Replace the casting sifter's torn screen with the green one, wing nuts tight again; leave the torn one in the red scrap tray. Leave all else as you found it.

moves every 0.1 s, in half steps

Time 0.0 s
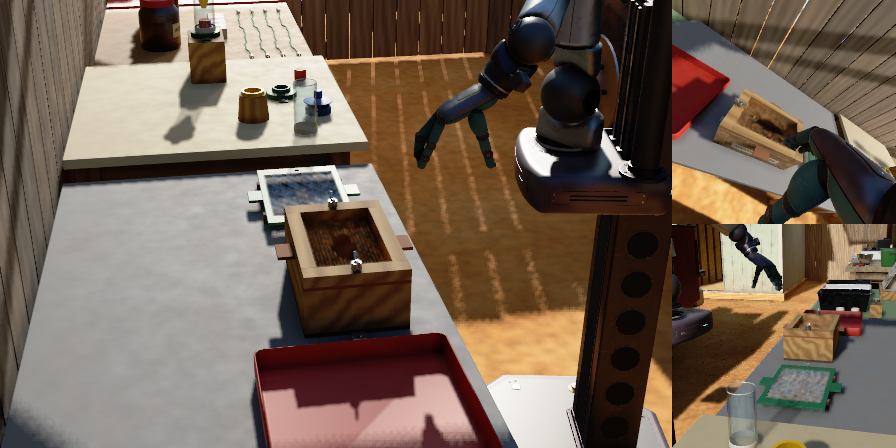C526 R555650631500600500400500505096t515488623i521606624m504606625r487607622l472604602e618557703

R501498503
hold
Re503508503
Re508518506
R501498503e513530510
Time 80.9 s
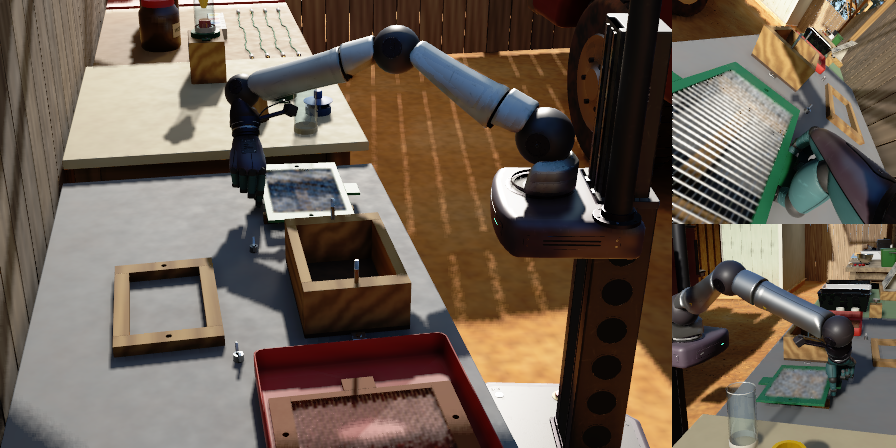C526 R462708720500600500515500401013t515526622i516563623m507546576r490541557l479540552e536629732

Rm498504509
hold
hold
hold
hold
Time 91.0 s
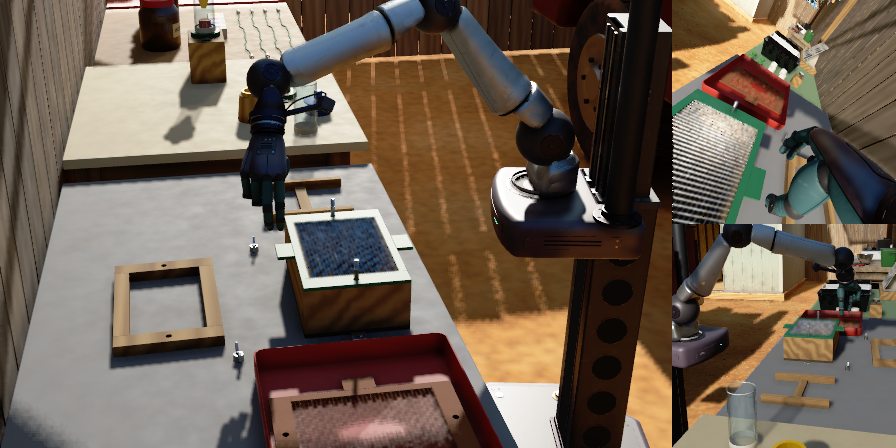C526 R477671622503600495492495400057t515511625i524583625m506583626r490540566l479539560e550598693

R453498494502566501500t501516498i499492499m500493498r500500498l500500498
R450502495504568502500t501504499i500497500m500496499r500501500l500500499
R450514495504570502500t500496500i500501500m500501500r500500501l500500501
R450528495504570502500l500500501
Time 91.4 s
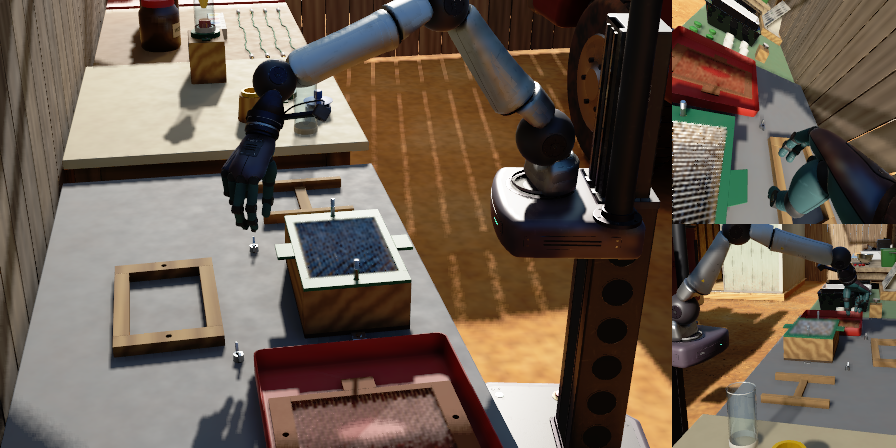C526 R469671621501600496456497410047t515517624i523579625m506579625r490541566l479539559e553596688

R450546495502568501500
R450562495502568501500t500498500
R450574495503568499500
R451580493504570500500
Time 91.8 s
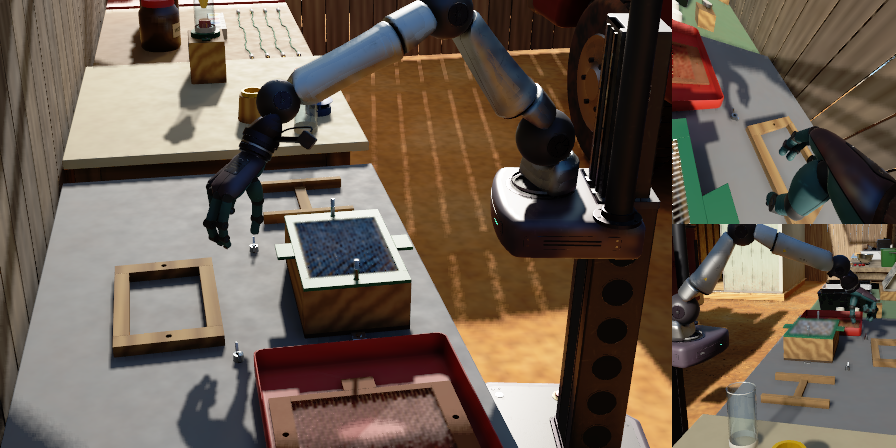C526 R461680620501600497426499433054t515513624i523581625m506581625r490540566l478539560e554598678

R451582493504568500500
R451578493504566502500e502558380
R457570495504560502500
R463562496504554502500
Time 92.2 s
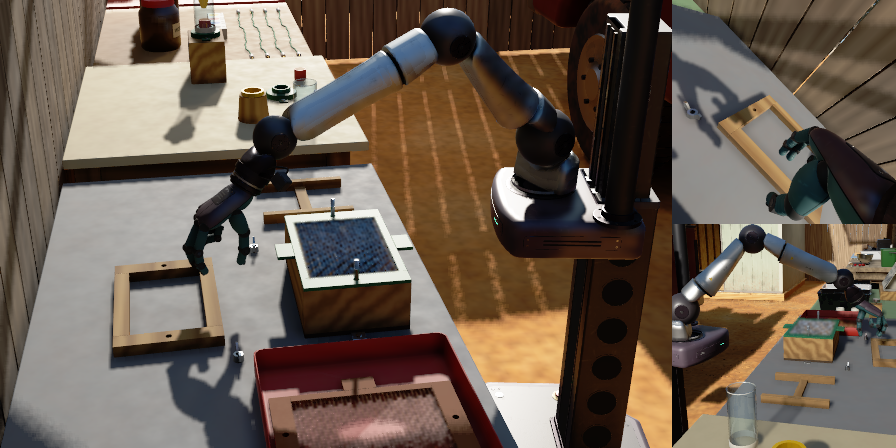C526 R453693619501600499407501464054t515513624i523581625m506581625r490540566l478539560e553606660

R471546497504542502500
R479534498501530503500
R489518500501518503500
hold
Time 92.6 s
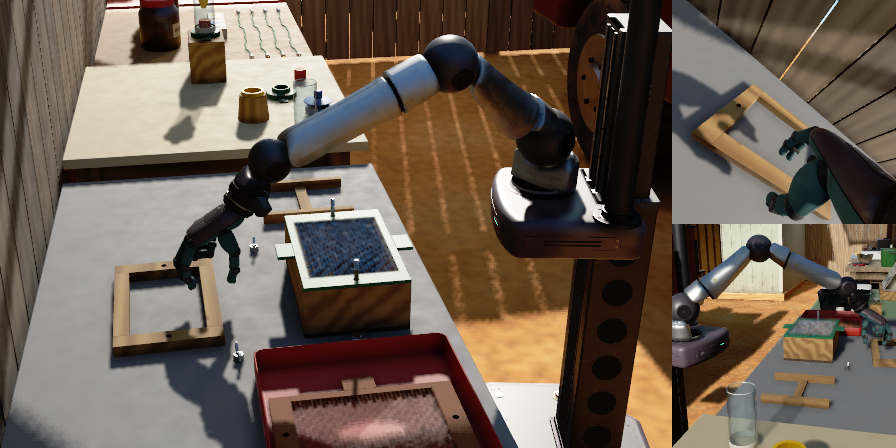C526 R448700619500600500401500483054t515513624i523581625m506581625r490540566l478539560e553613650

hold
R502500501
hold
hold
R499512502500496500500t500505500i500495500m500495500
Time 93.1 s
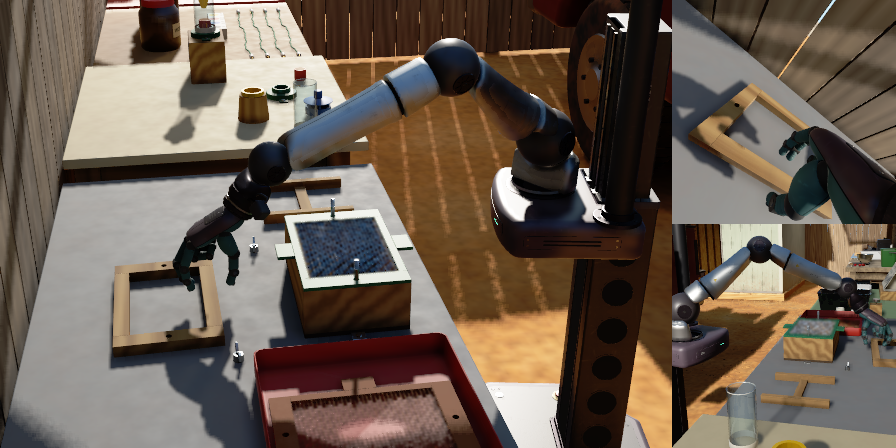C526 R448700618500600500401500485054t515513624i523581625m506581625r490540566l478539560e554614649

R498528504500494500500
R498542504t500505500i500495500m500495500
R501544503t500504500i500496500m500495500
R502532501t500504500i500496500m500496500
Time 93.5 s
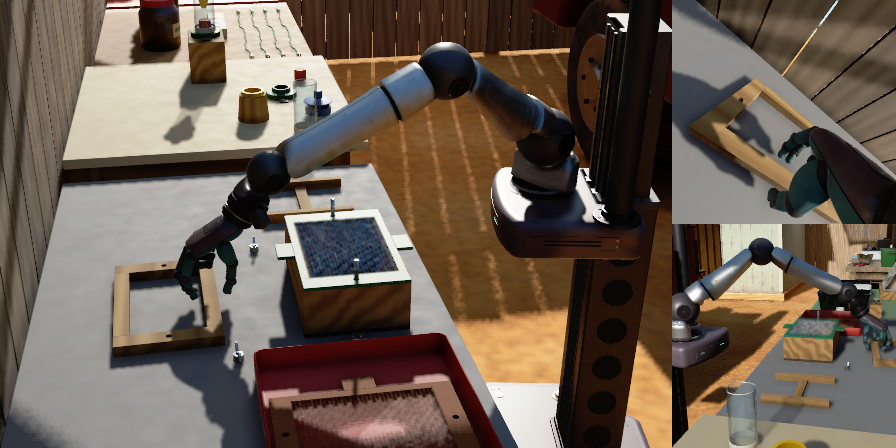C526 R448706619500600501402500482042t515518624i523575625m506575625r490540566l478539560e551616649

R501518503t500504500i500496500m500496500
Rt500504500i500496500m500496500
Rt500504500i500496500m500496500
Rt500504500i500496500m500496500
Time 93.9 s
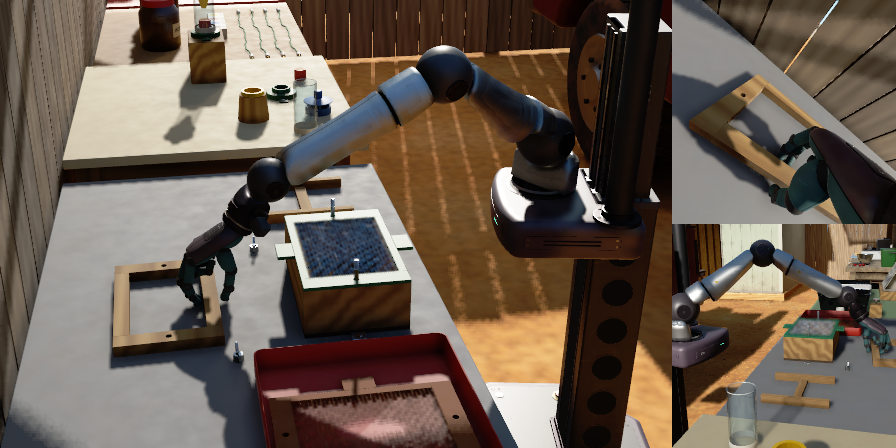C526 R448708619500600500402500482032t515523624i523570625m506570625r490540566l478539560e551617649

R504498502t500504500i500496500m500496500
Rt500504500i500496500m500496500
Rt500504500i500496500m500496500
Rt500504500i500496500m500501500
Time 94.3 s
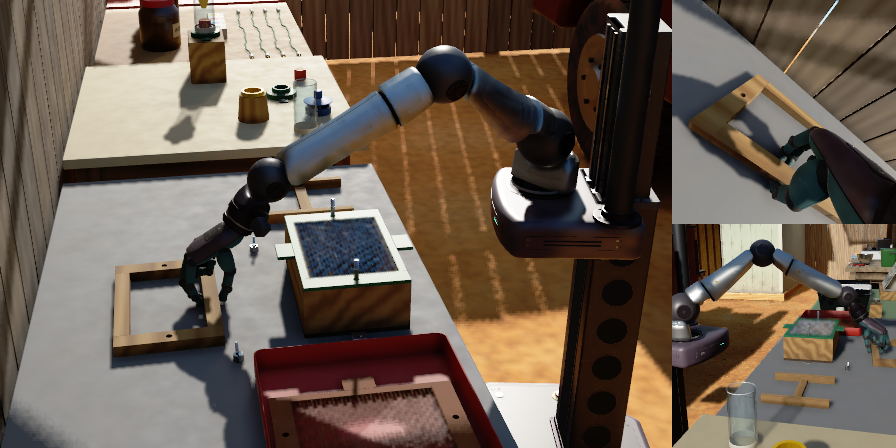C526 R448708619500600500402500482024t515527624i523566625m506566625r490540566l478539560e551617649

Rt500506498i500498499m500498499
R504488502498498504500t501517495i499493498m500492497r500500497l501500498
R504480502498498510500t503527490i498487496m500486495
R504470502497500514500t503529489i498485495m499485494r500500497l501500497
R504470502496500516500t503529489i498484495m499485494r500500497
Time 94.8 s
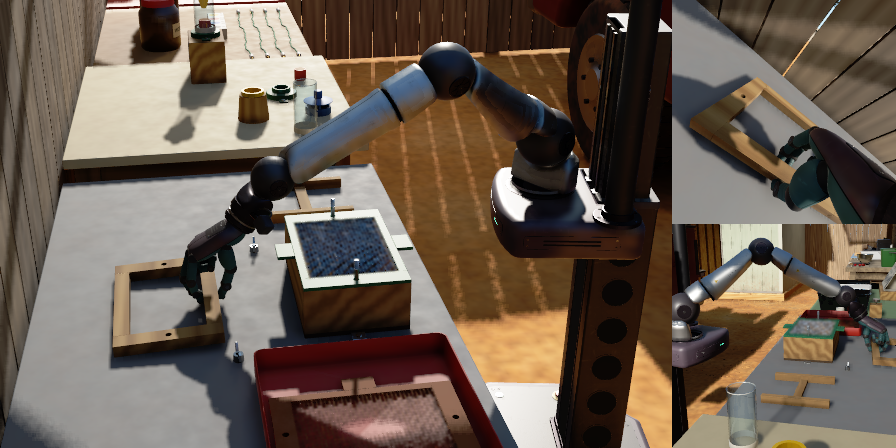C526 R448707619497600500402497482021t516530624i523565625m507565625r490540564l479539558e552615649

R504478502m499484493r500500497l501500498
Ri498483494r500500497l500500498
R503490503r500500497l500500498
R501494503
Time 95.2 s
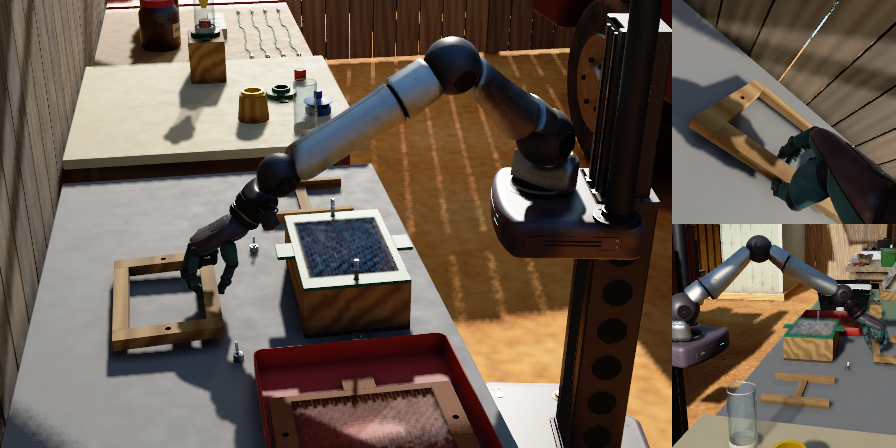C526 R448704619492600498402492482020t515530624i524565626m506565626r490540560l479539555e554613649

Rr500501497l500501498
R501496503501500503500
hold
Rr500501499l500501499
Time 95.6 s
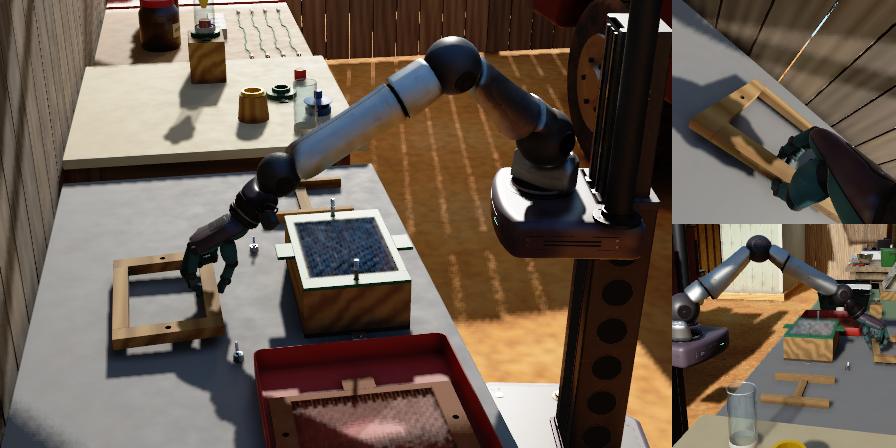C526 R448704619492600499402492482020t515530624i524565626m506565626r490541557l479540552e554613649

R502496501499500502500
R504486502
R506468502r499501499l500501499
R510438502498502504500
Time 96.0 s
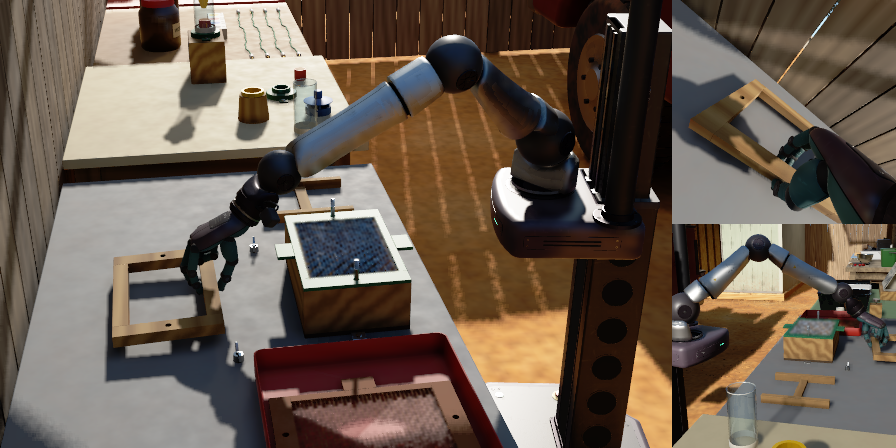C526 R448702619492600499402492482020t515530624i524565626m506565626r490542556l478542551e555613649

R514406502
R520378504500504504500
R522362505500504504500
R534364507
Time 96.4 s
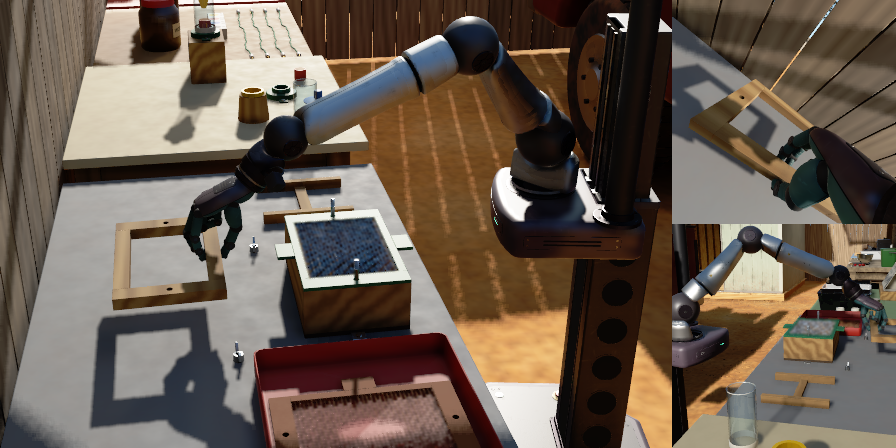C526 R451684619490599499402490484020t515530624i524565626m506565626r490542556l478542551e561605651

R548380509501504503500
R575410513
R603444516501502503500
R628472520
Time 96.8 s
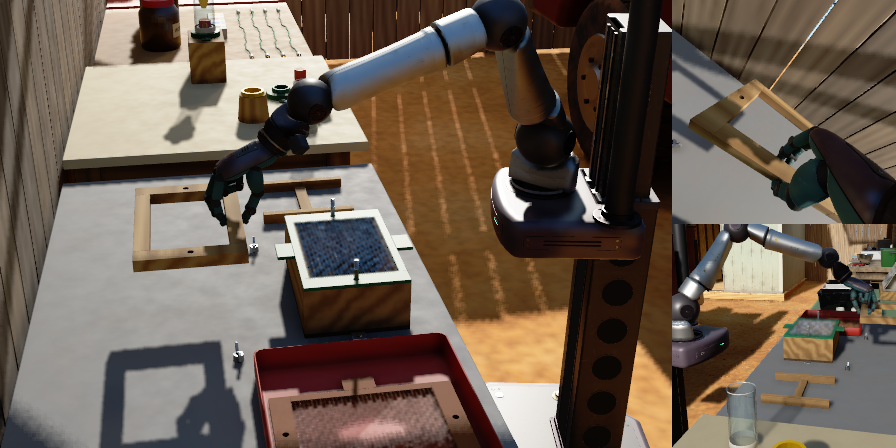C526 R463670621489599500402489485020t515530624i524565626m506565626r490542556l478542551e573596654

R644488524
R650494525
R654496526
R654498526
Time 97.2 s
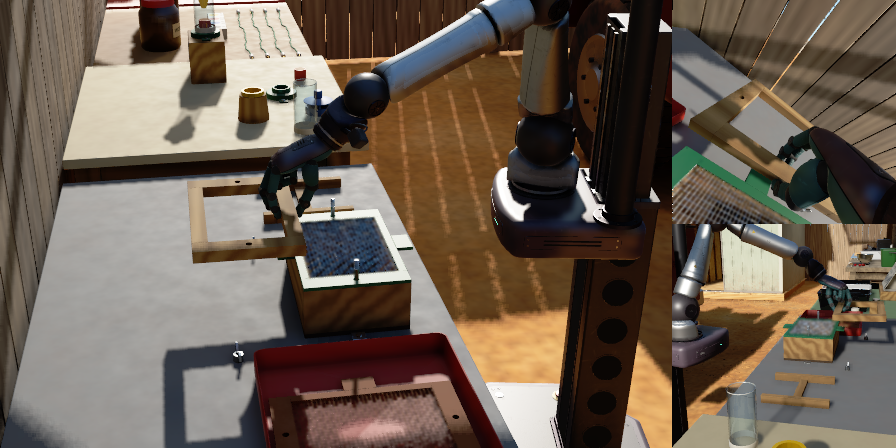C526 R483669624488599499402488485020t515530624i524565626m506565626r490542556l478542551e592586659

R654498526
R650500525
R646500523e580468600
R632504522e548470615
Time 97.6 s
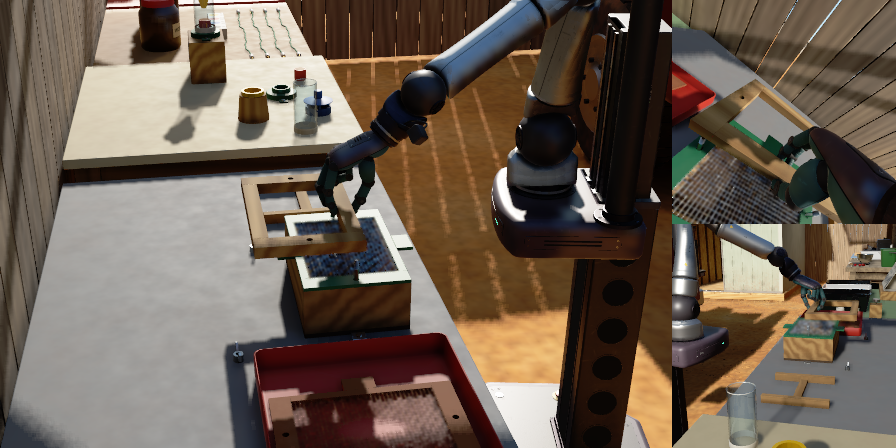C526 R510669628489599499402489485020t515530624i524565626m506565626r490542556l478542551e610580670

R609508519t504527490m499483492r500501500e513476622
R586512516e488484608
R566514512e477490588
R548510509e479494563
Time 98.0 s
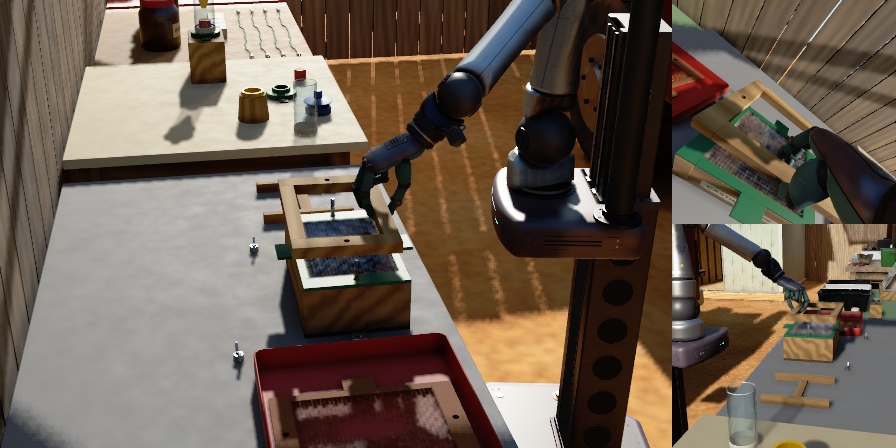C526 R524672630489599500402489485020t516530624i524565626m506565625r490543556l478542551e611577689

R528504505e487498536
R514500503
hold
hold
